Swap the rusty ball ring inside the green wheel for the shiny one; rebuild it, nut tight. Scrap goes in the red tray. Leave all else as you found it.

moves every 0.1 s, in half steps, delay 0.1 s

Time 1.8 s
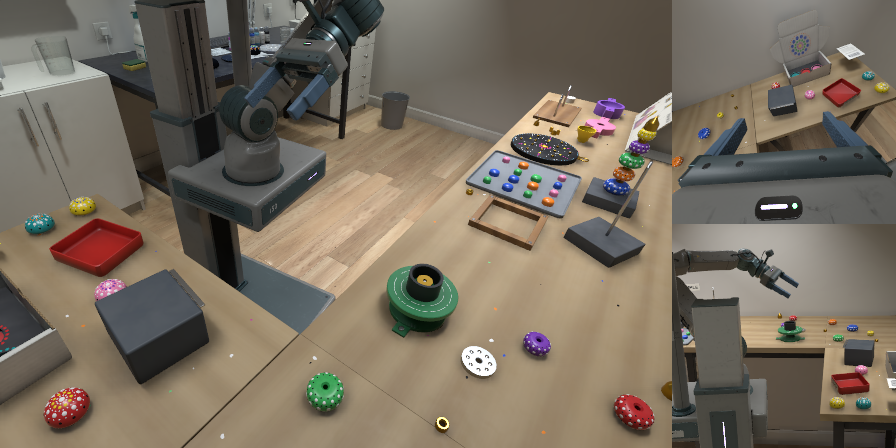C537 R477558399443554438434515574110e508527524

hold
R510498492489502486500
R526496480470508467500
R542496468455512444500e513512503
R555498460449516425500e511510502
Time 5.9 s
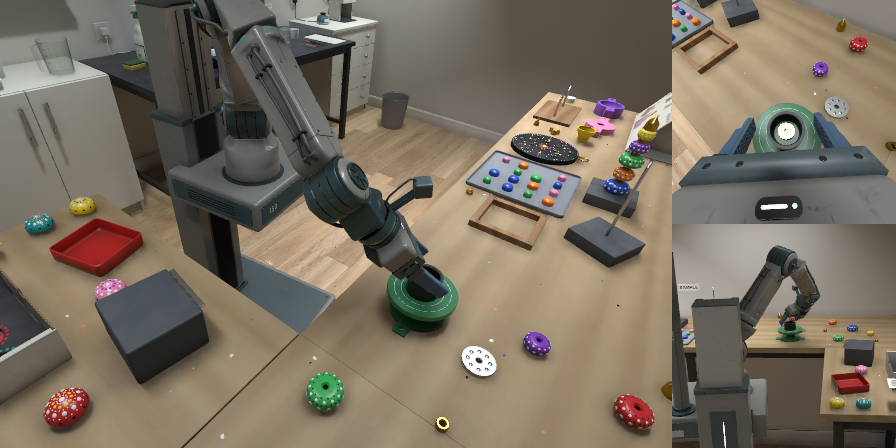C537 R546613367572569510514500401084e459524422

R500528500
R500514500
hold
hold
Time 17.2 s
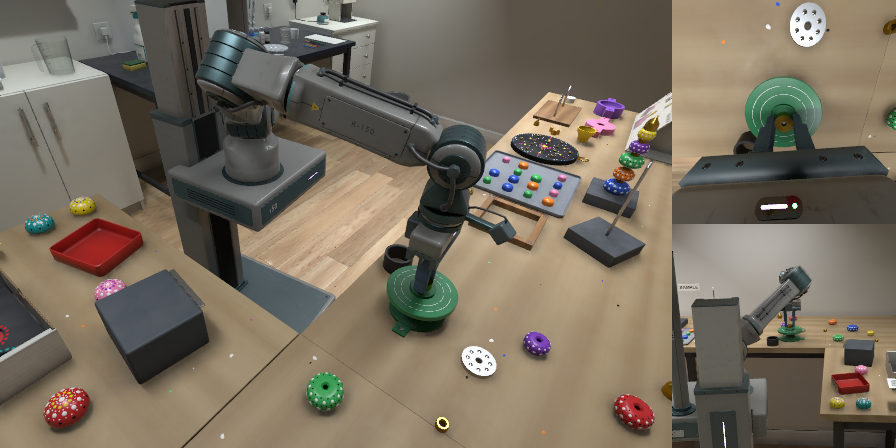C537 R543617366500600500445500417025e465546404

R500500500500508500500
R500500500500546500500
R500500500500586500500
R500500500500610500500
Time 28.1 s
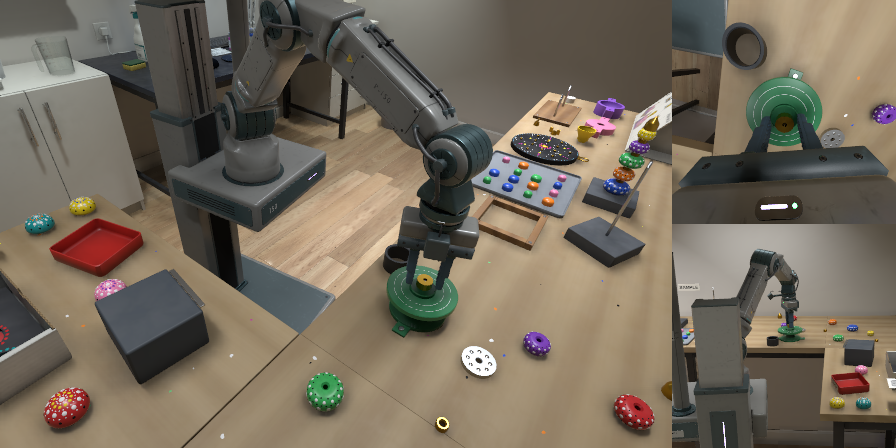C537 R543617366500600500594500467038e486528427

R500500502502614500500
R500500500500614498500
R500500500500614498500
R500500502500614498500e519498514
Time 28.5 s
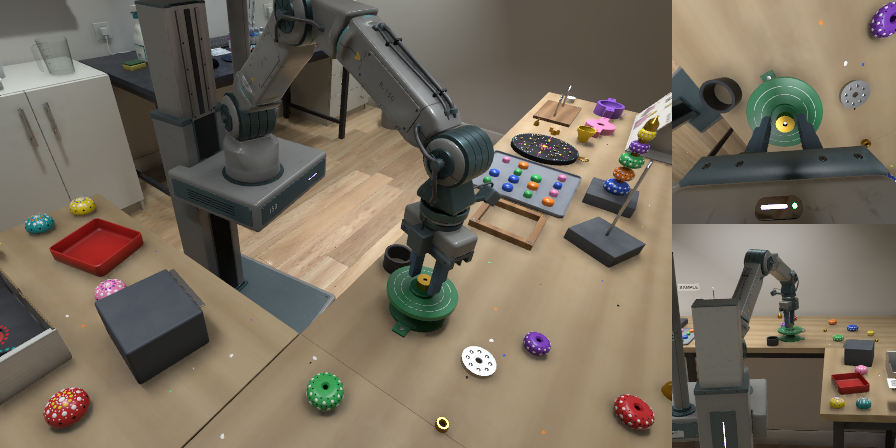C537 R543618366500600500541500409038e491527431

R500500500502614500500
R500502500500616500500
R500502500500616500500
R500500502500590500500
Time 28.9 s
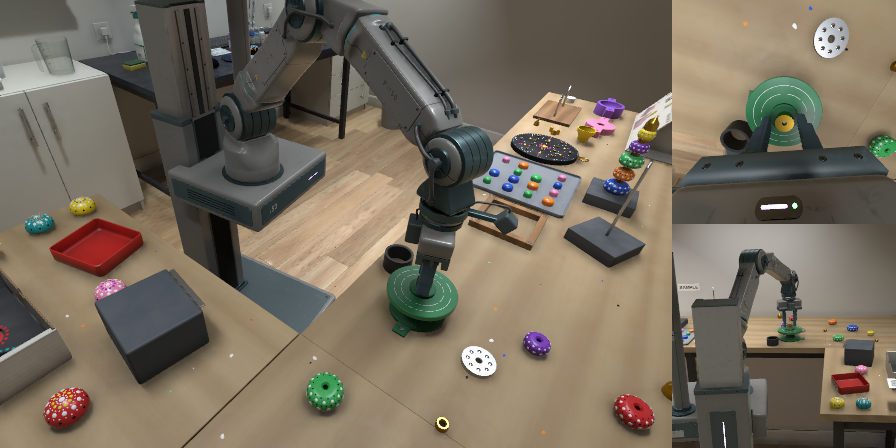C537 R543618366500600500462500407038e496527434

R500500500500546500500
hold
R500500500
hold
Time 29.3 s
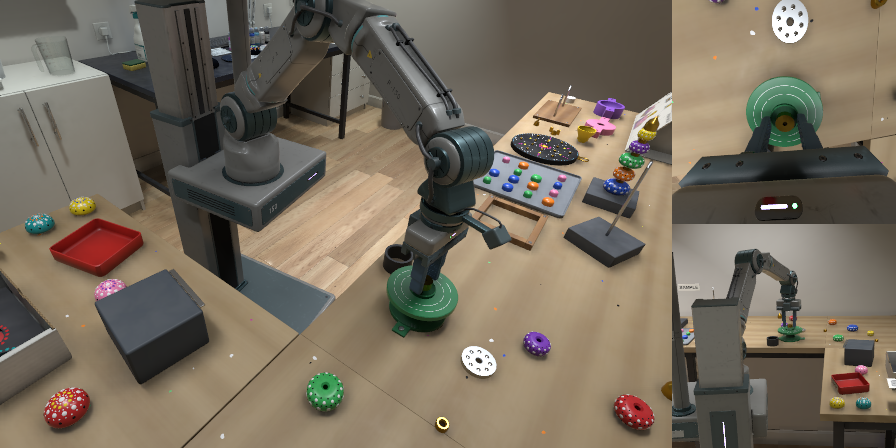C537 R543618367500600500428500430038e499528436

R500500500500500500463
R500500500
hold
hold
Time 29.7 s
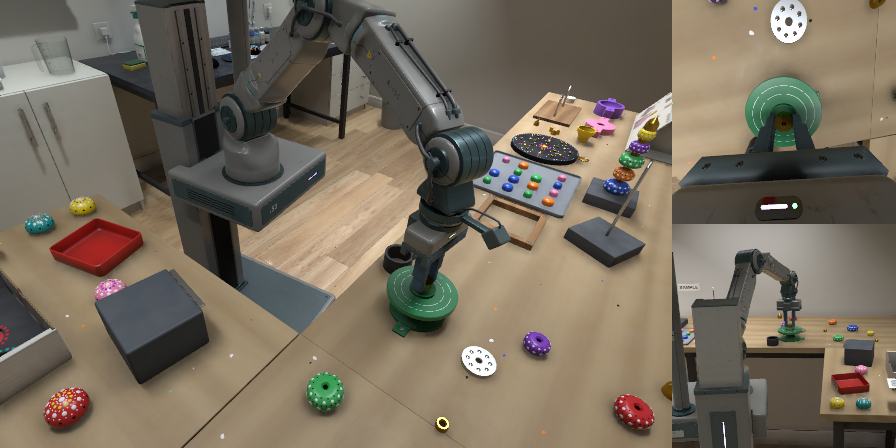C537 R543618366500600500428500430025e498528436

R500500502500476500500
R500500502500432500500
R500498502500398500500e473496481
R500498502500386500500
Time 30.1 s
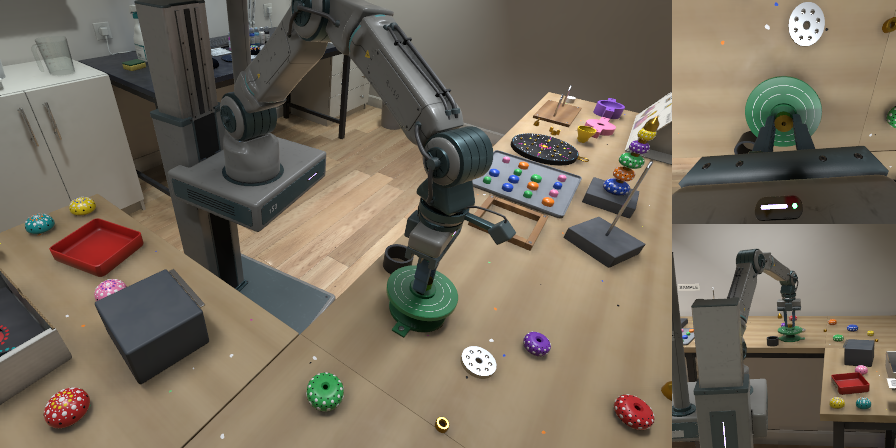C537 R543618366500600500452500412025e497527436

R500498502500384500500
R500498502500384502500
R500498502500384502500
R501498504500384502500e473500481
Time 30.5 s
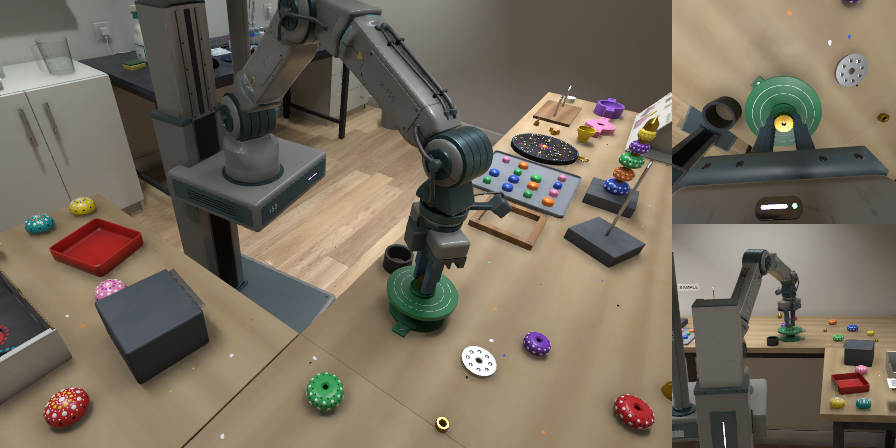C537 R543618366500600500530500405025e492527432

R501498504500384500500
R501498504500384500500
R501496504500384502500
R499496504500384502500
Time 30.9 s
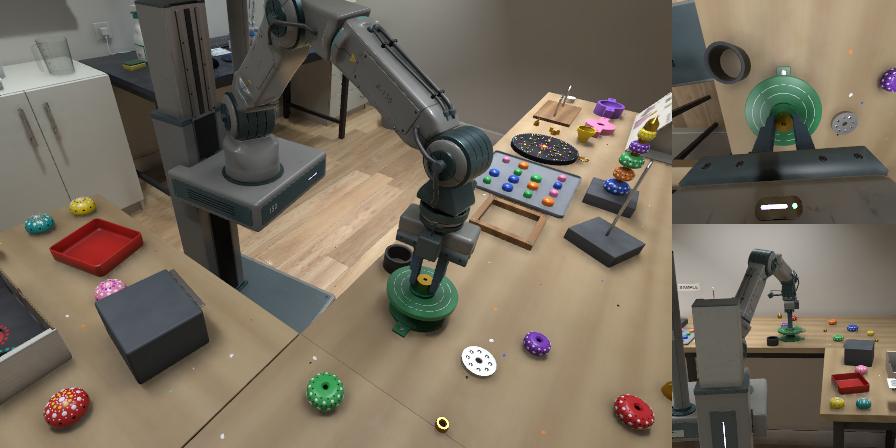C537 R543618366500600500590500456025e488527428

R499496504500384502500
R499496504500384502500e473508477
R499496504500384502500
R497496505502384502500
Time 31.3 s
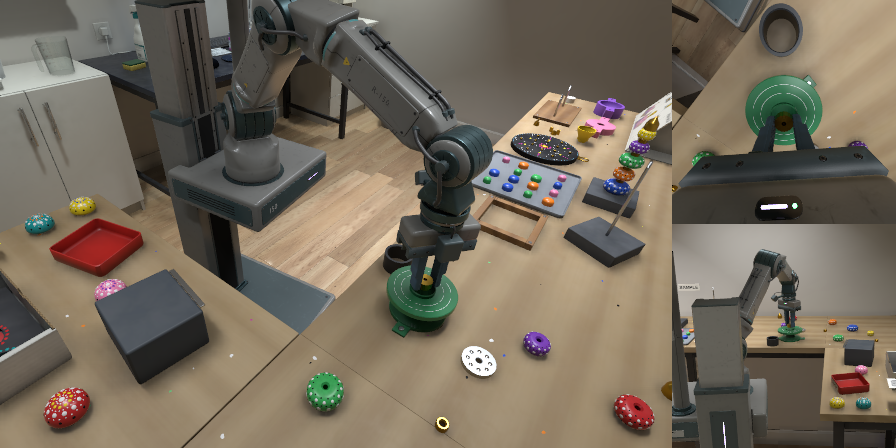C537 R544617366500600499594500535025e483528424

R497496505501384504500
R497496505501384504500
R497496505500384502500
R497496505500384502500e475514477
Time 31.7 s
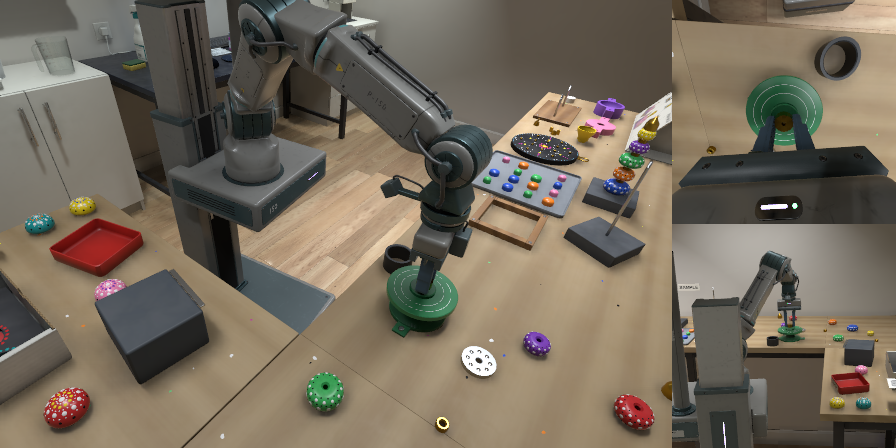C537 R544617366501600500539500592025e479530420

R497496503500384502500
R497496503500384502500
R497494503498384502500
R496494501498384502500
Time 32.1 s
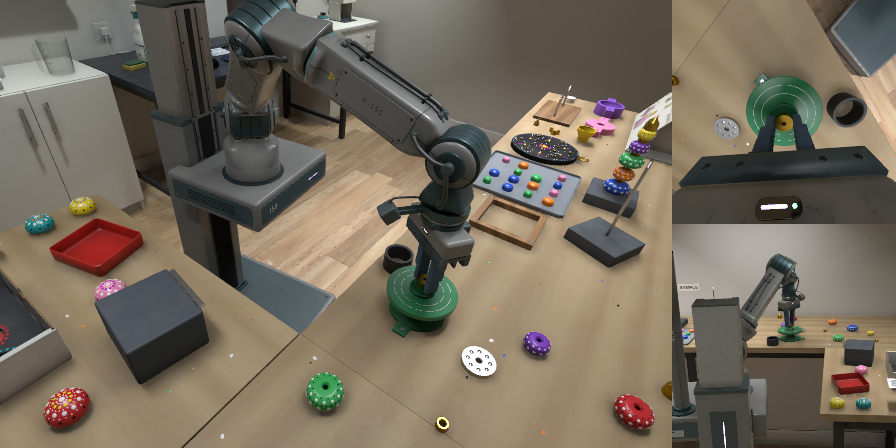C537 R544617366501600500460500592025e474533416

R496494501498384502500e479520478
R496494501500384502500
R496494501500386502500
R496494501500386502500
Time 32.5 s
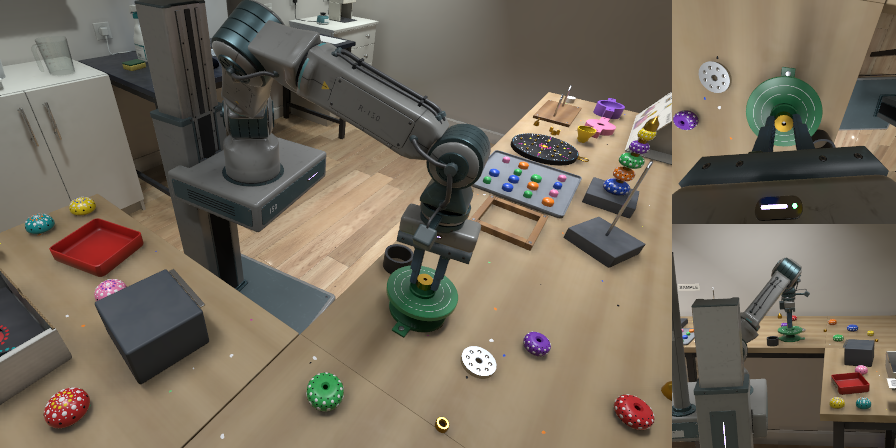C537 R544617366500600500406500533025e470537411

R498494500500386502500
R498494500500384502500e481524479
R498494500500384500500
R498494500500386500500
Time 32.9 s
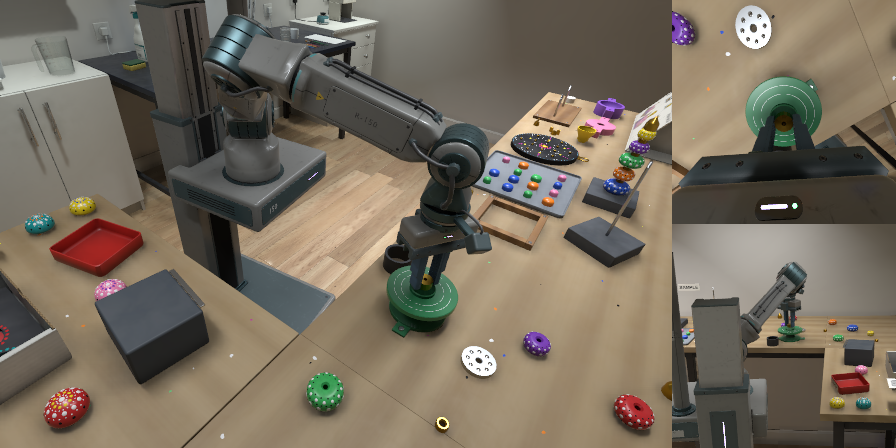C537 R543617366500600500411500455025e467542408

R498494500500410500500
R500494500500452500500
hold
hold
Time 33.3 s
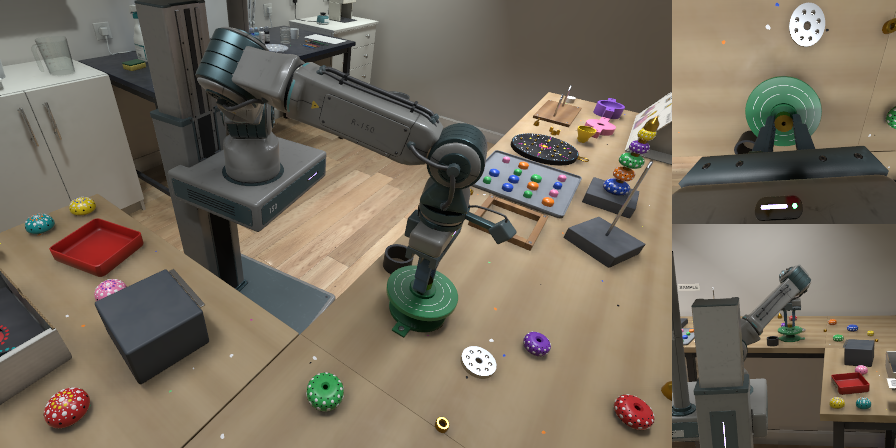C537 R543617366500600500445500417025e465545405

hold
R500494500500500500513
hold
hold
hold
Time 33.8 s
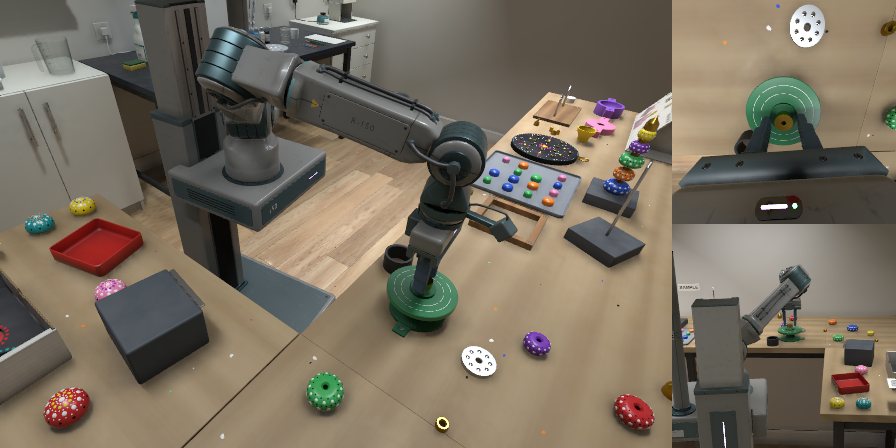C537 R543616366501600500445500417038e465545405

R498502500500526502500
R498500500500568500500e506490509
R500500500500600500500
R500500502500612498500
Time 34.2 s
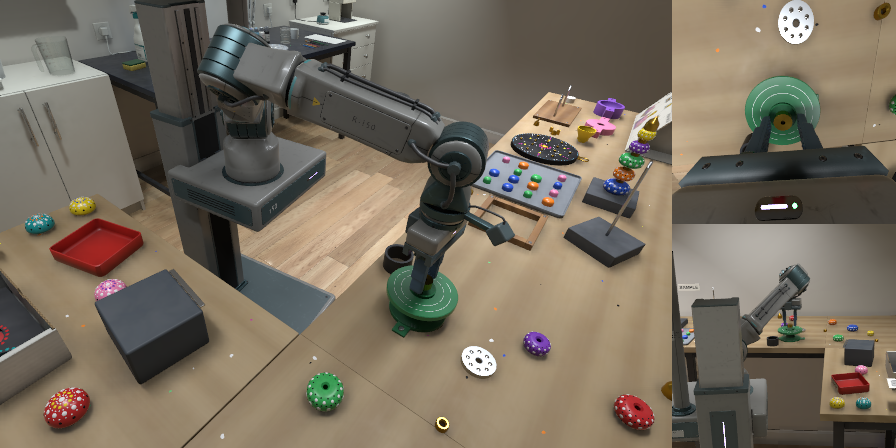C537 R543616366500600500429500430038e465544406

R500500502500614498500
R500500502500616500500e514478517
R500500500500616500500
R500500498500614500500
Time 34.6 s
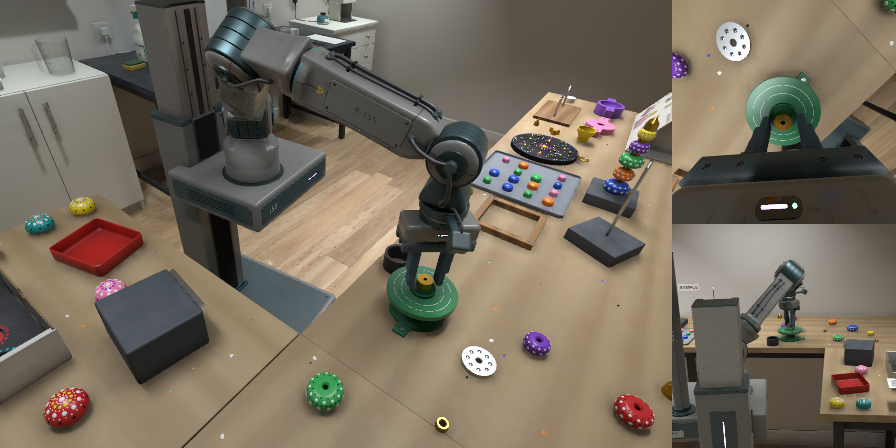C537 R543616366500600500400500502038e468539410

R500500500500614498500
R500500500500614498500e516482519
R500500500500614500500
R500500500500614500500
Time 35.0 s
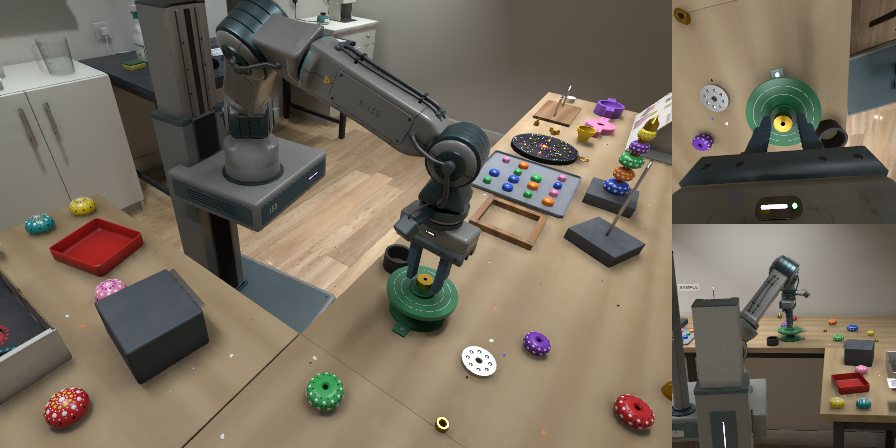C537 R543617366501600500433500574038e472535414

R502498502500616500500
R500500502500616498500e518486519
R500500500500614498500
R498500500500614498500
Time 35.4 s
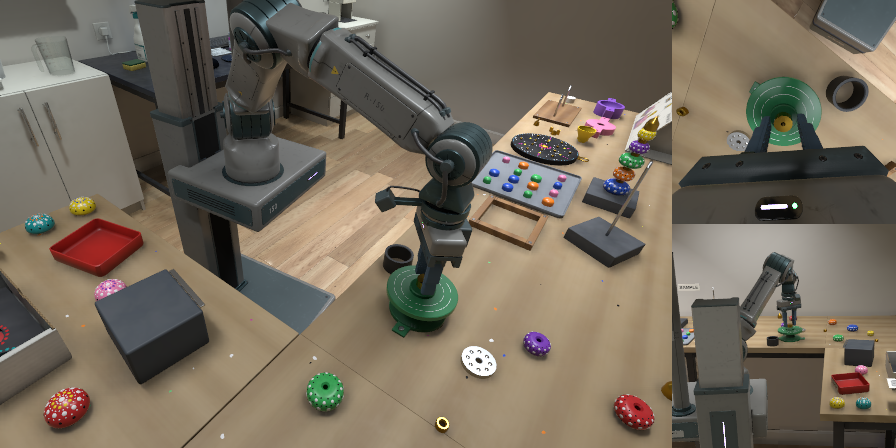C537 R543617366500600500508500600038e476532418

R500500502500614500500
R500500500500614500500
R500500498500614498500e519492514
R500500500500614498500
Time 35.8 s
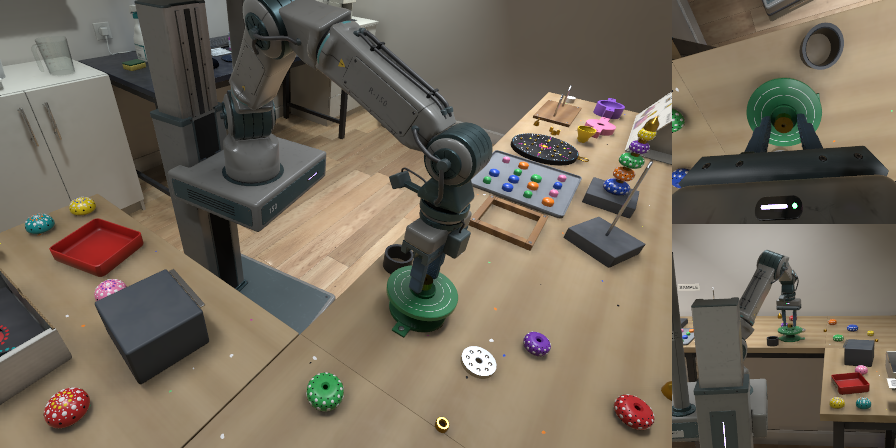C537 R543617367500600500578500563038e481529422

R500500500502614498500
R500500502502614498500
R500500500500616500500
R500500500500616500500
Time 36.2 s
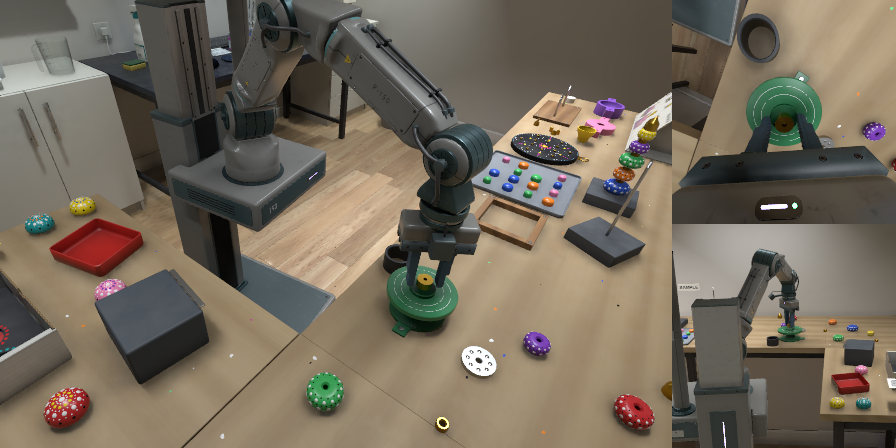C537 R543617366501600500599500487038e485528426

R502500500500614500500e519498514
R500500500500614498500
R498500500500614498500
R500500502500614498500
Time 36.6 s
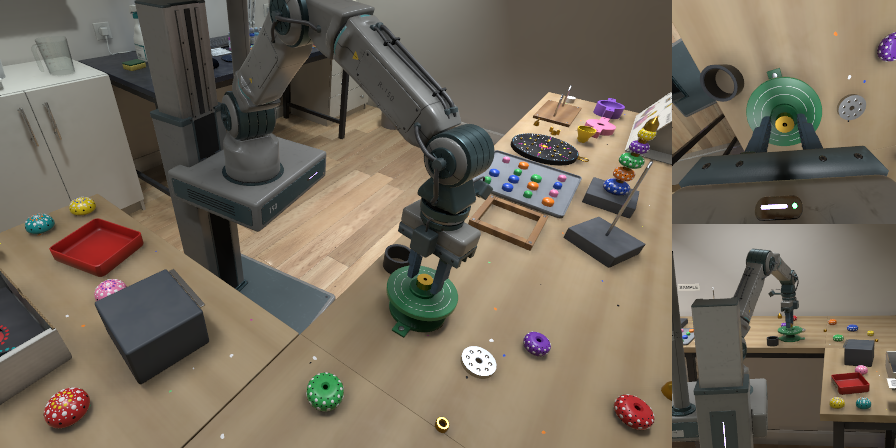C537 R543617366500600500559500419038e489527429

R500500502500614500500
R500500500502614500500
R500502500502614498500
R500502500500614498500e519502514
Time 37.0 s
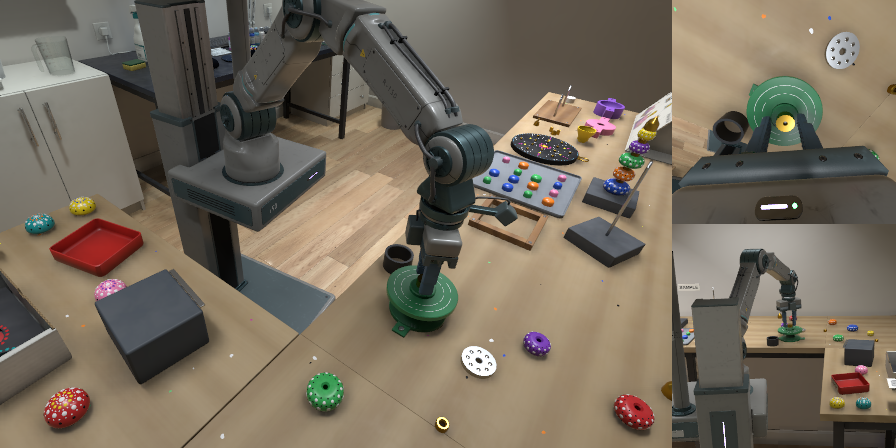C537 R543617367500600500482500402038e495527434

R500500500500590500500
R500500500500548500500
hold
hold
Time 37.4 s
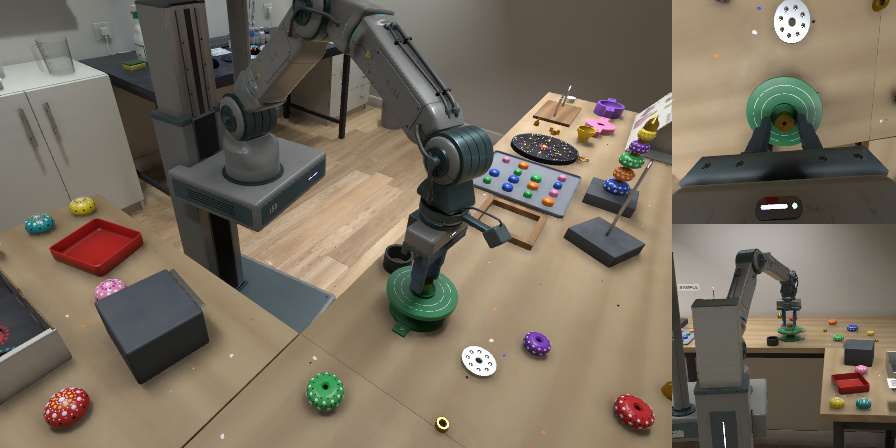C537 R543618367500600500429500430038e498527436

hold
R500500500500500500463
hold
hold
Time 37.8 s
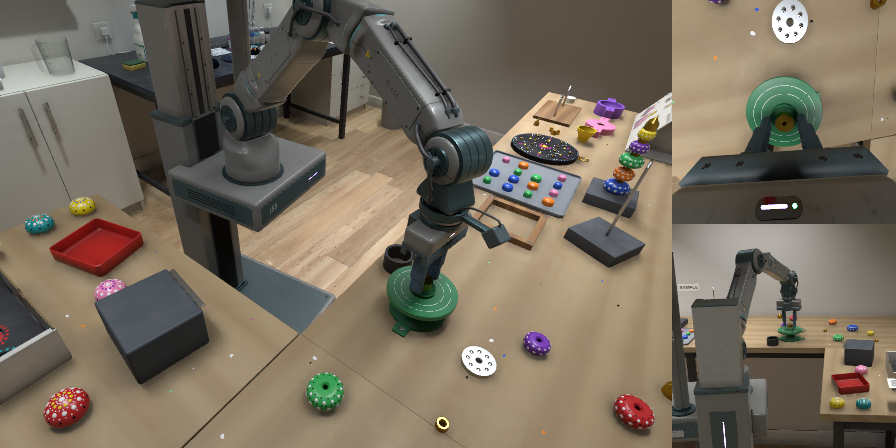C537 R543618367500600500428500430035e498527436

hold
R500500502500474500500
R500498502500432502500
R500498502500398502500
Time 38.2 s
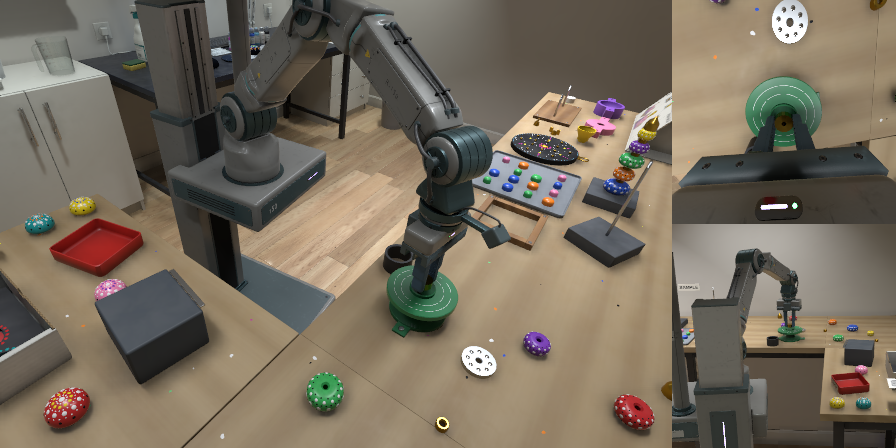C537 R543618366500600500432500426025e497527436

R500498502500386502500
R500498502500384500500e473498481
R500498502498384500500
R500498502498384500500
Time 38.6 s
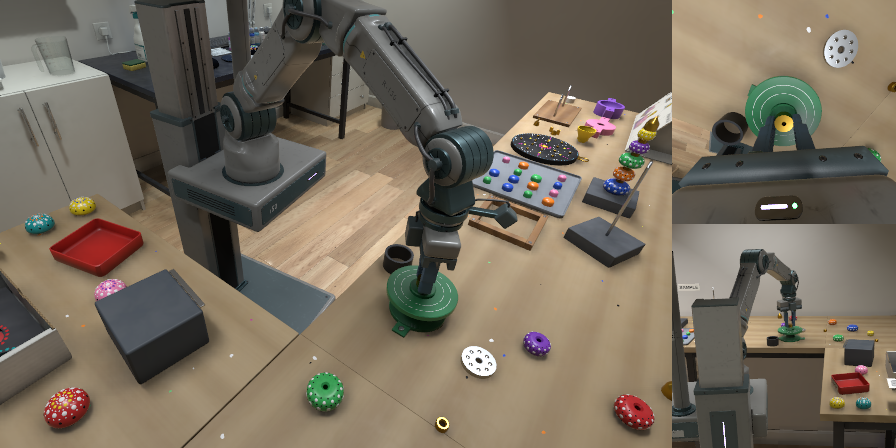C537 R543618366500600500500500400025e493527432

R501498504500384502500
R501496504500384502500e473502481
R501496504500384500500
R501496504500384500500
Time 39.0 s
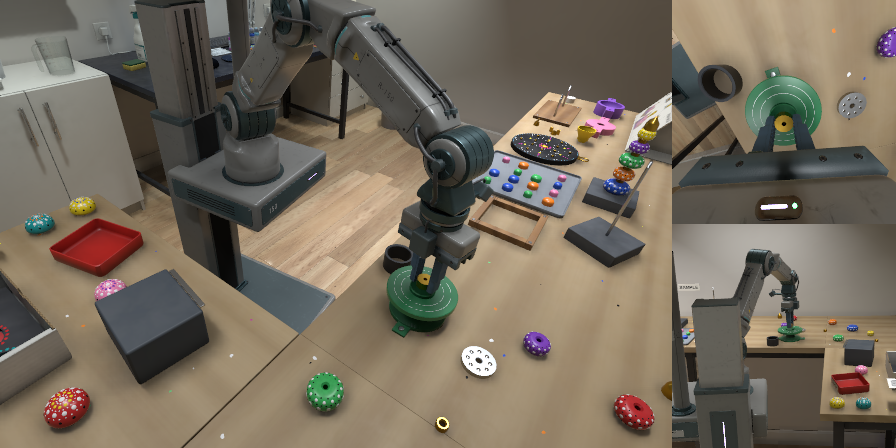C537 R543617366500600500572500431025e489527429

R501496504500382502500
R499496504500382502500
R499496504500384502500
R499496504500384502500e473508477
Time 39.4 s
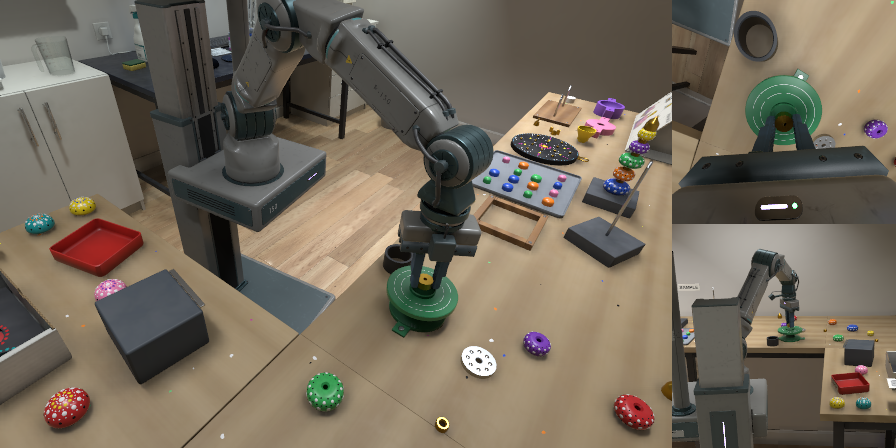C537 R543617366500600499600500506025e484528425

R497496505500384502500
R497496505500384502500
R497496505501384504500
R497496505501384504500
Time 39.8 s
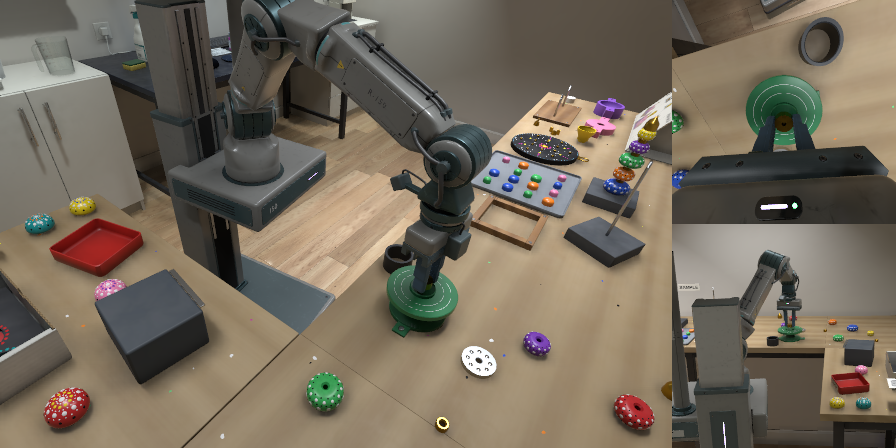C537 R544617366501600500565500576025e479530421

R497496505500384502500e477514478
R497494503500384502500
R497494503498384502500
R497494503498384502500
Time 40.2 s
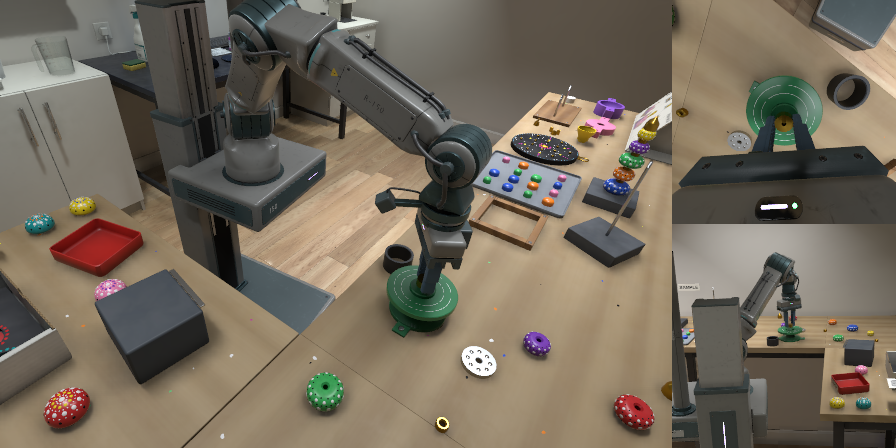C537 R544617366501600500490500599025e475533417

R496494501500384502500e477518478
R496494501500384502500
R496494501500384502500
R496494501500384502500
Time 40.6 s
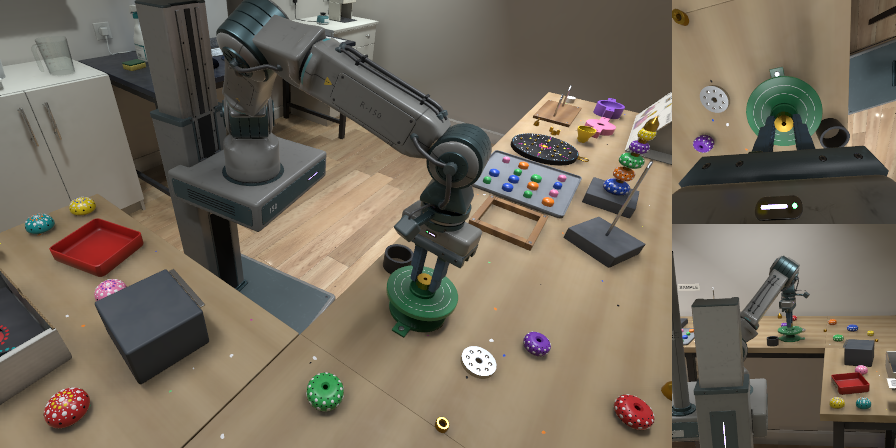C537 R544617366500600500421500561025e471536412

R498494500500384502500e479524480
R498494500500384500500
R498494500500384500500
R498494500500384500500
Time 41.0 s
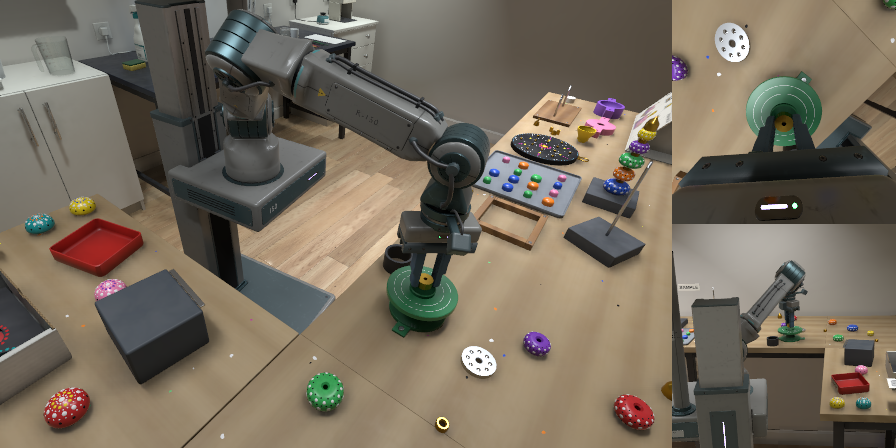C537 R543617366500600500401500484025e467541408

R500500500500386502500e488528480
R500500500500410502500
R500500500500452500500
hold
